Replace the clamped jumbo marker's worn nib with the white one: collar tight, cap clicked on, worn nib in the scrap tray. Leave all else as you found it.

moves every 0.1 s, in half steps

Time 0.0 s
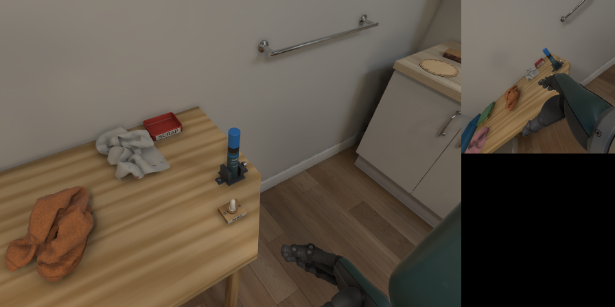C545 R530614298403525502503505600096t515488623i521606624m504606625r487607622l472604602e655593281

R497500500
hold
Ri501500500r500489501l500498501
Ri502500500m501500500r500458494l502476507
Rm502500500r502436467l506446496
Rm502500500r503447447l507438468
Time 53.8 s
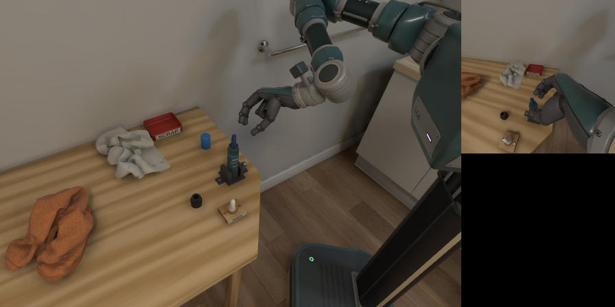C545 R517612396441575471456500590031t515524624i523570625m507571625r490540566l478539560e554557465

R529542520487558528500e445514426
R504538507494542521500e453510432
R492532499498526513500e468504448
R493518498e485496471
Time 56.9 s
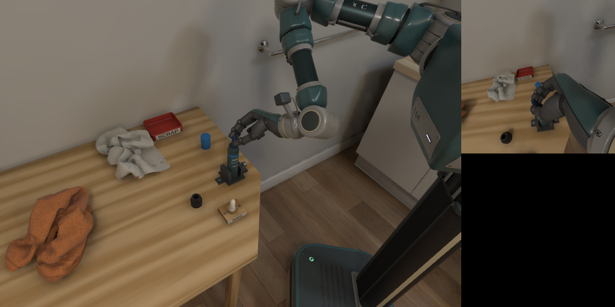C545 R508625397426566486482500598010t515532625i524557626m506556626r490540566l479539560e541553444

Rt500509498i499494499m500498498r500500497l500500498
Rt500507498i499495499m500499498
Rt500505499i499497499r500500497l501500497
Rt501505498r500500497
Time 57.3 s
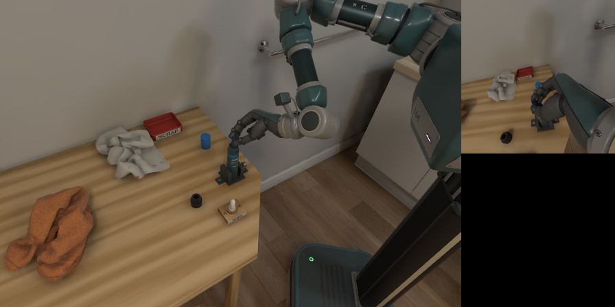C545 R508625397426566486482500598007t515534624i524555626m507557625r491540564l479539558e541553444

Rt501506498i499496499m499497499l501501497
Rt501507498r499500497
R500498497t501507498i499495498m499496499r499500497l500500498
R500494497t501508498i499494498l500500498
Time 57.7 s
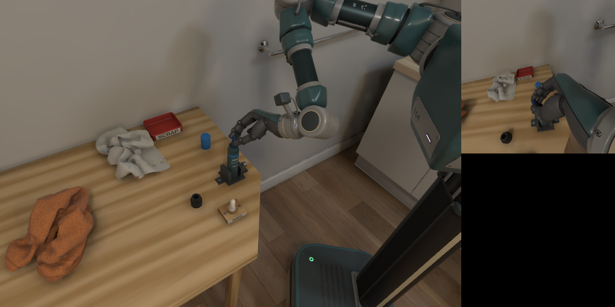C545 R508625397426566486482500598006t515534624i524555626m506556625r490540560l479540555e541553444

R500488497r500501497l500500498
R503480497l500501498
R501476499t501509498r500501498l500501498
R493476507500504497500r500501498
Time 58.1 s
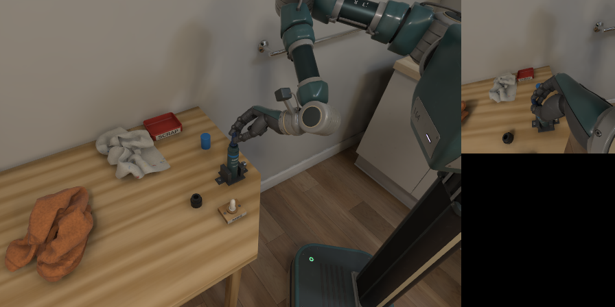C545 R508622397426566486481500598006t515534624i524554626m506555625r490541558l479540553e541551445

R478480520502508496500r500501499l500501499
R458490543502512493500i498494498l500501499
R440502561502514490500t501509497r500502499
R426514573502514490500
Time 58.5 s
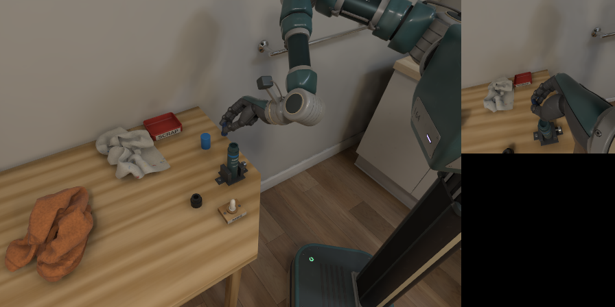C545 R501619403428569491488500599005t515534624i524555626m506555625r490542556l478542551e545547451

R422520577502514490500t501510497i498493497
R419528577501514492500
R420530576501514492500
R419534574501512492500
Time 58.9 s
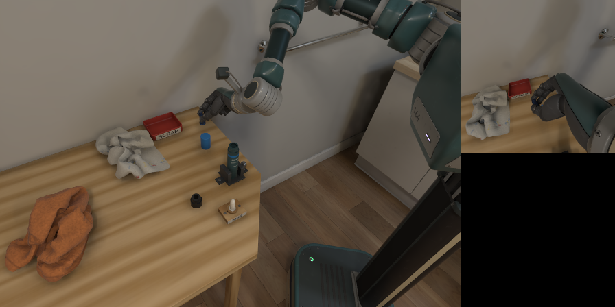C545 R483625422433574499499500600005t515535624i523554625m506555625r490543556l478542551e548549457

R419536572501512492500e495522497
R419542569501512492500e487526485
R418542564502512493500
R421546556500512494500
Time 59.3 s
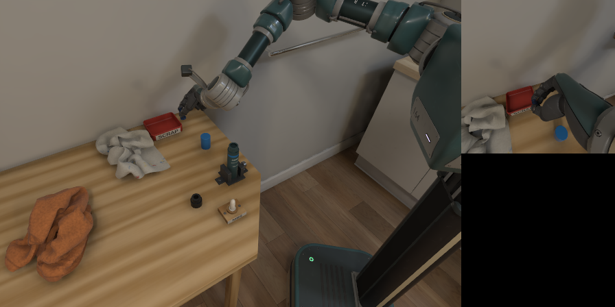C545 R466634438438578505508500600005t514535624i523554625m506555625r490543556l478542551e546555455

R429546544499512493500
R449538527499508496500
R468526509500504497500
R487514501
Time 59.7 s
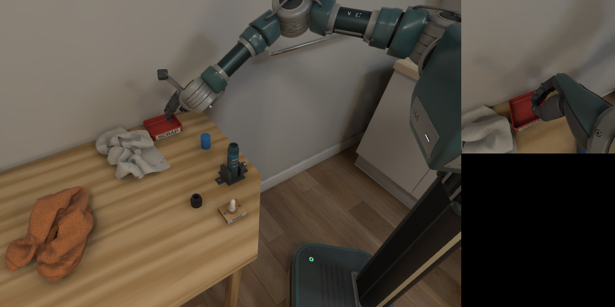C545 R454642446442581508514500599005t514535624i523554625m506555625r490543556l478542551e542563448

hold
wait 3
R502498496
hold
hold
